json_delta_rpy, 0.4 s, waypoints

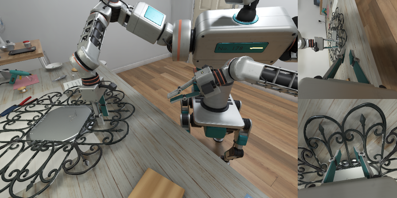R 519 -595 46, 0 0 -100, 99 12 0, 50. L 438 -291 119, 4 -87 -50, 0 50 -87, 17. Camera 962 -273 479, -80 -19 -57, -19 98 -6

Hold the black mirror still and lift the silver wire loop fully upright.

{"right": {"position": {"x": -15.1, "y": 10.9, "z": 79.5}, "rotation": {"roll": -0.2, "pitch": 0.2, "yaw": -0.7}}, "left": {"position": {"x": 0.1, "y": 0.5, "z": 0.1}, "rotation": {"roll": 0.2, "pitch": 0.0, "yaw": 0.3}}}
